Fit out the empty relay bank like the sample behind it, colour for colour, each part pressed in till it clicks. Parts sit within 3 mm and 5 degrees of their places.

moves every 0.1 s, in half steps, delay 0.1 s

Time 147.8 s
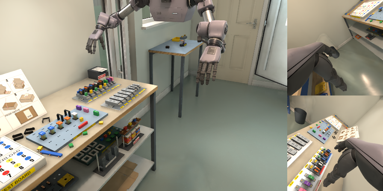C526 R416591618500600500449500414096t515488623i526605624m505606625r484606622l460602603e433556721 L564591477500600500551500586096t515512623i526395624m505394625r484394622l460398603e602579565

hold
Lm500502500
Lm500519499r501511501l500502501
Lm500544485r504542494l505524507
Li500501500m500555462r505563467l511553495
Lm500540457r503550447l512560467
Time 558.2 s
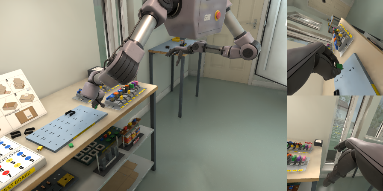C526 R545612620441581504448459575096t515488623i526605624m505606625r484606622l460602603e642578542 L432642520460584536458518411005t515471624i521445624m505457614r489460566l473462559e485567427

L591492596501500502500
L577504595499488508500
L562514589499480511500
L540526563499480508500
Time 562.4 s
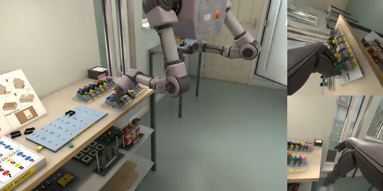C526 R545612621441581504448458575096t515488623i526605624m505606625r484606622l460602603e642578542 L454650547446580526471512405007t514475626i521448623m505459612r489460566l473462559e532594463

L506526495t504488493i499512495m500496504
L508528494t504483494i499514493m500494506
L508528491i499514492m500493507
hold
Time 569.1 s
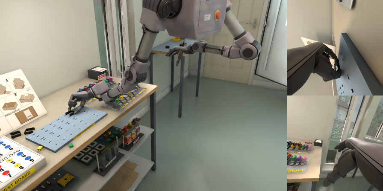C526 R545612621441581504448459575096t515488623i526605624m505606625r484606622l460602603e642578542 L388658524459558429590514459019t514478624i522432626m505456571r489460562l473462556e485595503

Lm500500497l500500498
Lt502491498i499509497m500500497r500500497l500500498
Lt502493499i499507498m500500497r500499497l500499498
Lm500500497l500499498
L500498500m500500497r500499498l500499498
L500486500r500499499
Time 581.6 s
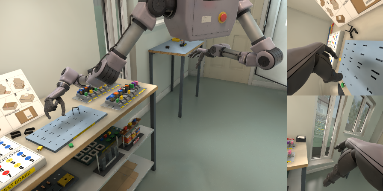C526 R588612607447581526480458589096t515488623i526605624m505606625r484606622l460602603e651578497 L386639493521582446586511550032t515486624i523422625m505456574r489460566l473462559e458580483

B501474452
B501482466
B501490481
hold
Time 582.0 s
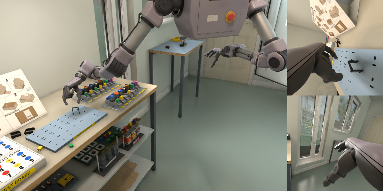C526 R610612608451581532491458591096t515488623i526605624m505606625r484606622l460602603e657578491 L394639520514582444592511539032t515486624i523422625m505456574r489460566l473462559e464580498

hold
hold
hold
hold
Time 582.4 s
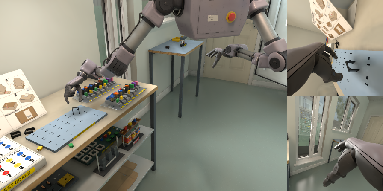C526 R610612607451581532492459591096t515488623i526605624m505606625r484606622l460602603e657578491 L394639521514582444592511538032t515486624i523422625m505456574r489460566l473462559e464580498

hold
hold
L497516500
L494534500
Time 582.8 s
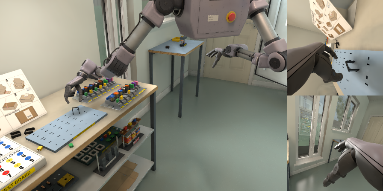C526 R610612607451581533492459591096t515488623i526605624m505606625r484606622l460602603e657578491 L394640521514582444592510538032t515486624i523422625m505456574r489460566l473462559e464581499

L496546501
L497544503
L498536501501500502500
L500524500
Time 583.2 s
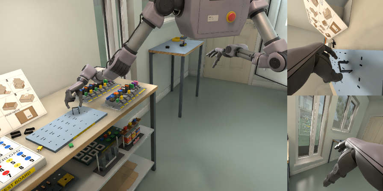C526 R611612607451581533492458591096t515488623i526605624m505606625r484606622l460602603e657578491 L393648521514582444592510539032t515486624i523422625m505456574r489460566l473462559e467583505

L500514500
hold
L500502500
hold
hold
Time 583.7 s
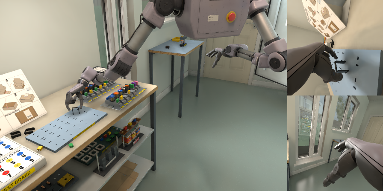C526 R610612607451581533492459591096t515488623i526605624m505606625r484606622l460602603e657578491 L393650521514582445592511539032t515486624i523422625m505456574r489460566l473462559e467584506

hold
hold
hold
L499498498
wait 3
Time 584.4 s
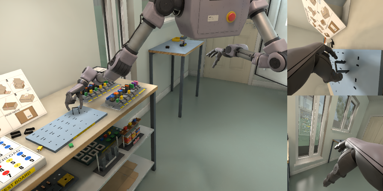C526 R610612607451581533492459591096t515488623i526605624m505606625r484606622l460602603e657578491 L393650521514582445592511539032t515486624i523422625m505456574r489460566l473462559e467584506

Lm500505501
Lm500501505
Lm500501506
Lm500500507
Lm500501505
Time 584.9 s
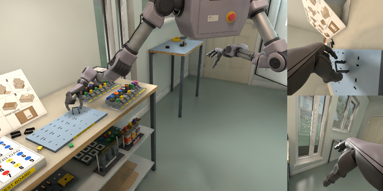C526 R610612607451581533492459591096t515488623i526605624m505606625r484606622l460602603e657578491 L393650521514582445592511539031t515486624i523422625m505459581r489460566l473462559e467584506

Lm500501505
Lm500501505
Lm500501505
Lm500501505
Lm500501505
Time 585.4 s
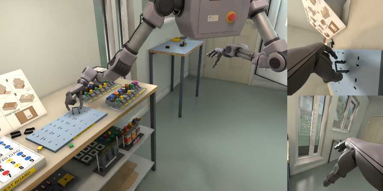C526 R610612607451581533492459591096t515488623i526605624m505606625r484606622l460602603e657578491 L393650521514582445592511539030t515486624i523422625m505461591r489460566l473462559e467584506

Lm500501505
Lm500500505
Lt501493500i499507500m500500505
Lt501491500i499507501m500500505
Lt501492500i499507501m500500505
Lt501496500i499507501m500499505
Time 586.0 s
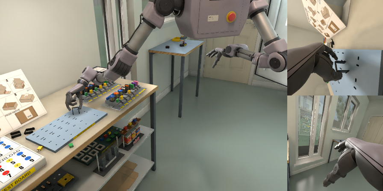C526 R610612607451581533492459591096t515488623i526605624m505606625r484606622l460602603e657578491 L393650521514582445592511539022t516481624i523427626m505461598r489460566l473462559e467584506

Li499508500m500499505
Lt501497500i499507500m500499505
Lt501494500i499507500m500499505
Lt501491500i499508500m500499505
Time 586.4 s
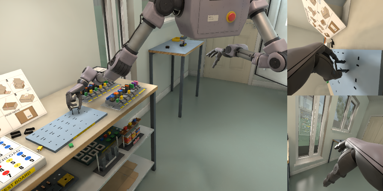C526 R610612607451581533492459591096t515488623i526605624m505606625r484606622l460602603e657578491 L393650521514582445592511539018t516479625i522432627m505460606r489460566l473462559e467584506

L500502500t502489499i499509499m500498505
Lt502487498m500498505
Lt503486496m500498504
hold
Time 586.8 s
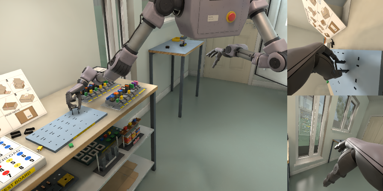C526 R610612607451581533492459591096t515488623i526605624m505606625r484606622l460602603e657578491 L393650521514582445592511539018t516478625i522432628m505458612r489460566l473462559e467584506

hold
L502488499
L503470500
L511448507500504500500
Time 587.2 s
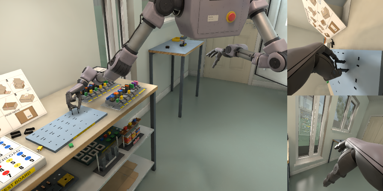C526 R611612607451581533492458591096t515488623i526605624m505606625r484606622l460602603e657578491 L393648521514582445592511539017t517476624i522430629m505457614r489460566l473462559e466583503

L527434519500510500500
L557430541499522498500
L583436558499532498500
L599454568499536498500
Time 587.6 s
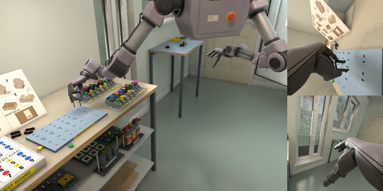C526 R610612607451581532492459591096t515488623i526605624m505606625r484606622l460602603e657578491 L399636525509582444595511531017t517476624i522430629m505457614r489460566l473462559e466581495

L604466572499538498500
L609478573499540498500
L611486577500542500500
L614494577500542500500
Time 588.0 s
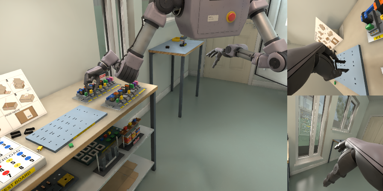C526 R610612607451581533492458591096t515488623i526605624m505606625r484606622l460602603e656578491 L422628542491582443599511500017t517476624i522430629m505457614r489460566l473462559e485592494

L611502577500540500500
L604512572499538498500
L591522562499534498500
L557528541500524500500
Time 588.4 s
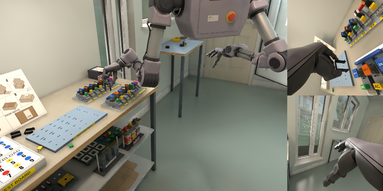C526 R611612607451581533492458591096t515488623i526605624m505606625r484606622l460602603e656578491 L444629557476582448595511472017t517476624i522430629m505457614r489460566l473462559e511600500

L527530519
L507520505502504499500
L501510502
hold
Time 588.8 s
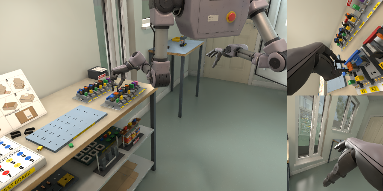C526 R610612607451581533492458591096t515488623i526605624m505606625r484606622l460602603e657578491 L449634561472582450593511465017t517476624i522430629m505457614r489460566l473462559e516600501

hold
hold
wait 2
L503502497501508504500
L506504498502514506500
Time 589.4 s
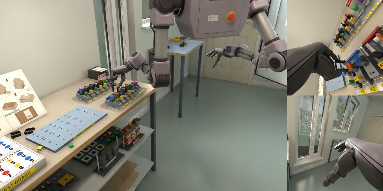C526 R610612607451581533492458591096t515488623i526605624m505606625r484606622l460602603e657578491 L449634561470582451592512463017t517476624i522430629m505457614r489460566l473462559e516600500

L507506496502512506500
L503504497501508504500
L502504499
L500508500
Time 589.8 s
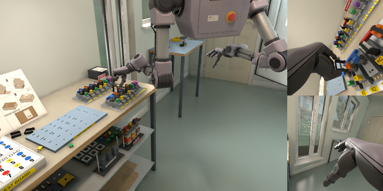C526 R610612607451581533492459591096t515488623i526605624m505606625r484606622l460602603e657578491 L450635560464581454589515457017t517476624i522430629m505457614r489460566l473462559e518600497

L500516500
L500524500
L500528500
L500528500
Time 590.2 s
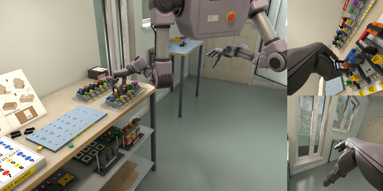C526 R610612607451581533492459591096t515488623i526605624m505606625r484606622l460602603e657578491 L450640560464581454589515457017t517476624i522430629m505457614r489460566l473462559e519599496

L500524500
L500520500
L500514500
L500510500
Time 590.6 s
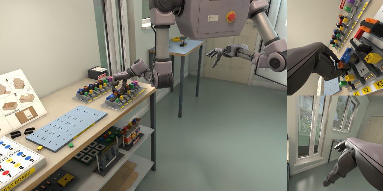C526 R610612607451581533492459591096t515488623i526605624m505606625r484606622l460602603e657578491 L450644560464581454589515457017t517476624i522430629m505457614r489460566l473462559e518600497

L500506500
L500506500
L500504500
L500504500
